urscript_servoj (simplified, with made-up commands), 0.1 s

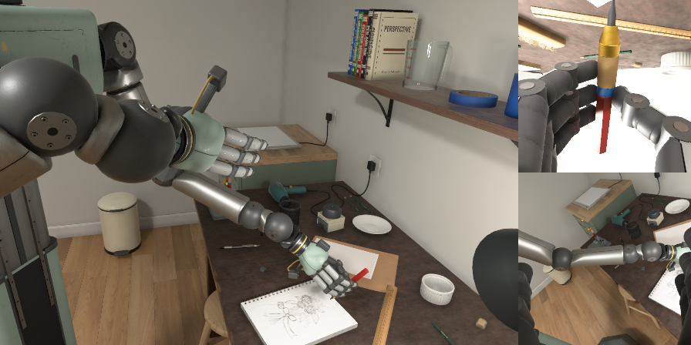R joints 52 45 -30 106 -68 35 170, 497 -56 1353, -11 96 -25, 92 1 -38, 126, tips 0 -75 145, 23 74 147, 0 74 147, -23 74 147. L joints 13 11 -10 68 -1 -24 -74, 718 274 883, 83 1 -56, 0 100 0, 7, tips 0 13 144, 23 -12 147, 0 -12 146, -23 -11 147. Torso joints 926. Base. Camera 737 -554 1520, -29 88 -38, 95 32 3
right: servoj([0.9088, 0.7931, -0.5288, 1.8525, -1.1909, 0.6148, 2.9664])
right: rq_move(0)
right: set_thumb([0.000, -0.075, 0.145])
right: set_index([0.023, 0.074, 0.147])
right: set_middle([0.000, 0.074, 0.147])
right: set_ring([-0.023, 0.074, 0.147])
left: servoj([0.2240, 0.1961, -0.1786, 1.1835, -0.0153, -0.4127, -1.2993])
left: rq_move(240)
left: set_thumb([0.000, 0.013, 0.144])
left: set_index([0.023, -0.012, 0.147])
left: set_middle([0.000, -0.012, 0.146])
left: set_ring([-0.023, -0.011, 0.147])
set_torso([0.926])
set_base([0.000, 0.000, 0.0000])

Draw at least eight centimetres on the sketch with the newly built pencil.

right: servoj([0.9070, 0.7941, -0.5269, 1.8561, -1.1900, 0.6149, 2.9682])
left: servoj([0.2843, 0.1737, -0.1957, 1.0556, -0.0015, -0.3487, -1.3064])
left: rq_move(255)
left: set_thumb([0.000, -0.012, 0.130])
left: set_index([0.023, 0.004, 0.139])
left: set_middle([0.000, 0.004, 0.139])
left: set_ring([-0.023, 0.005, 0.140])
set_base([0.000, 0.000, 0.0001])
